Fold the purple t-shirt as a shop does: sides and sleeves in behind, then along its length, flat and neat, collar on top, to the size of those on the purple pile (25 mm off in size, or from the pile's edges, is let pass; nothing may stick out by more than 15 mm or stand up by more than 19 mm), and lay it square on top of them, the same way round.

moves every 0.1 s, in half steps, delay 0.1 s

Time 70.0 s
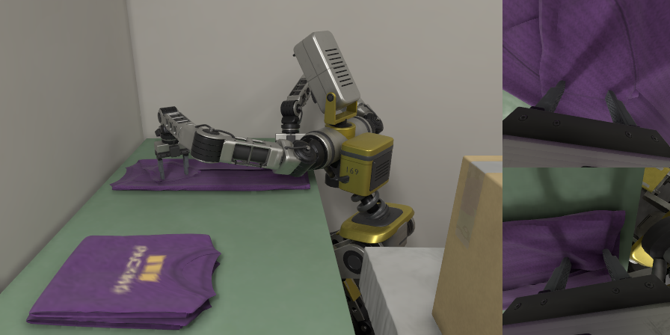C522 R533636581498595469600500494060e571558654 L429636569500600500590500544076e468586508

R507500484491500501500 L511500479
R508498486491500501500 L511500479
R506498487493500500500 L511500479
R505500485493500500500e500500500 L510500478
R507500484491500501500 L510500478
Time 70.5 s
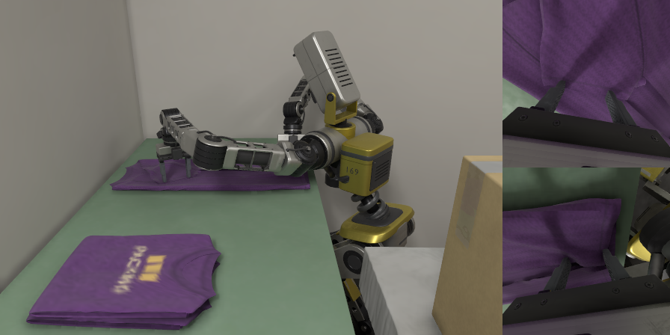C522 R535635577498593463600500494060e571559655 L432636563500600500590500544076e470589502

R507496484493500500500 L511496479
R504470491496500500500 L509470480
R501450497 L508448483
R501460502 L505460490
hold
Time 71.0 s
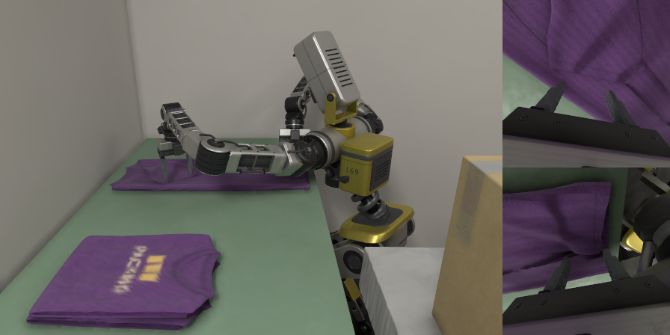C522 R536629574497591459600500494060e573558656 L435628558499600501590500544076e472591498

L500500500
hold
hold
hold
R498498501500500500540 L498492508501508506535
R498496501502500499540 L499482517502514511500
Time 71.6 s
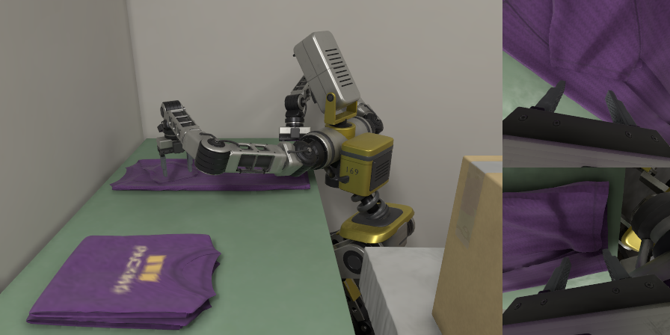C522 R536628574497591459600500494064e573558656 L435628558499600500590500543080e472590498

R499496503502500499530 L500476523503518512500
R498496504 L500476526504520514500
R498496504501500502500 L501476528505520516500
R499496505503500501500 L502476529503520517500
R500496504 L504476533503520517500
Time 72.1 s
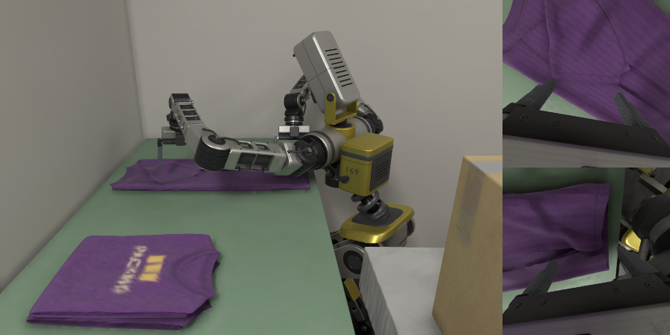C522 R536627575498592461600500494110e574557656 L435621565485599505596513525110e472588500

R498494504 L506478536505520516500
R498494504503500501500 L507478538505522516500e501482509
R499496505 L506478541505524516500
R500496504 L508478544503524517500
R499496505502500499500 L512480547503522517500
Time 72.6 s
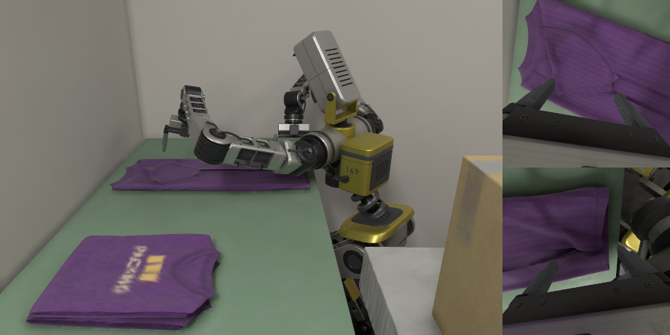C522 R535625577497592462600500494110e574557656 L437615576472595513596527506110e472583502

R498494504 L514480550506522517500
R499494503503500501500 L516480553506524517500
R500494504503500501500 L516482556504524518500
R499494505 L518484560504524518500
R498494504502500499500 L519484561506524517500e500480523
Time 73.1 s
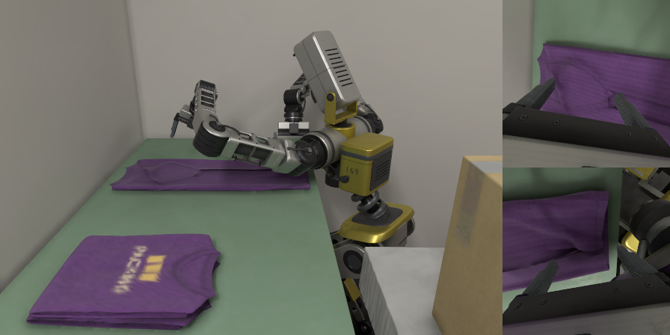C522 R535624578498593464600500494110e575556656 L440610589462589523590542489110e471580506

R498494504503500498500 L521484562505526516500e501478525
R499494505 L522486564504526518500
R499496505503500501500 L525490567504524518500
R499496505 L527490568506524517500
R499494503503500501500 L528488569506524517500
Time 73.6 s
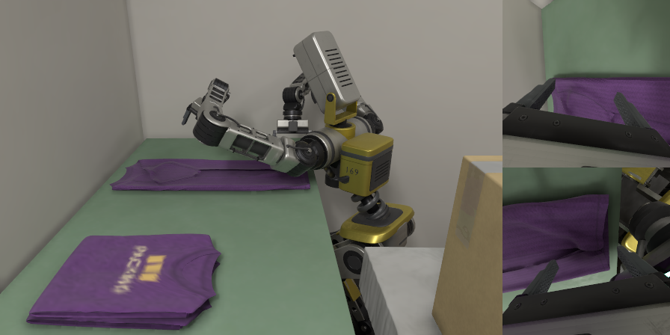C522 R535623579498594466600500494110e576556656 L447606608454580538576558470110e470574516

R498494504 L529492571505522516500
R499494505502500499500 L529494571505522516500e501480544
R499496505502500499500 L529494571505522516500e503480543
R499496503503500501500 L532494572505522516500
R498496504 L532496572505522516500
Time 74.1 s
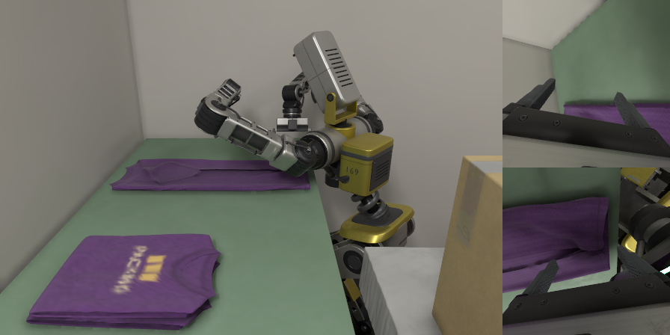C522 R534621580498595468600500494110e576555656 L455604626452572550560569459110e470570526

R499494505502500499500 L532498572505522516500
R499496505502500499500 L533498569504520514500
R499496503 L533500569504520514500
R499496503503500501500 L532498567504518514500e510490550
R499496503 L529500559503516512500e512490547
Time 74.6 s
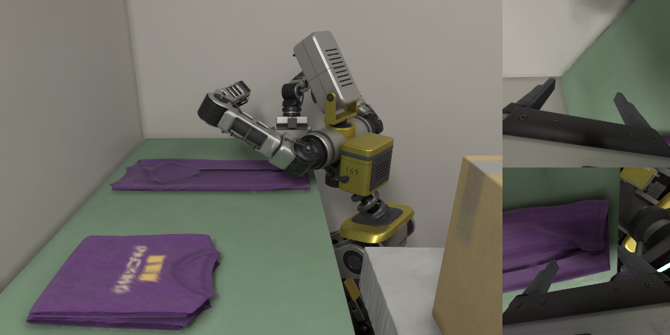C522 R534620581498595469600500494110e576555656 L464604645453563562541577452110e471568540

L517500536502510508500
L506502513
hold
hold
B499500500
B490500500
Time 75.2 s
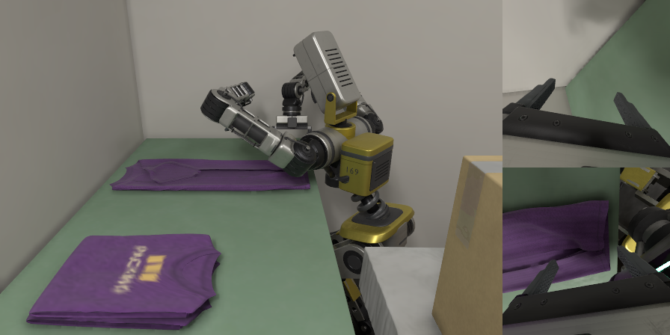C522 R534620581498595470600500494110e577555655 L467604651454560565535580451110e473567546

R500500500 B476500500
B465500500
B464500501
B474500501
B489500502
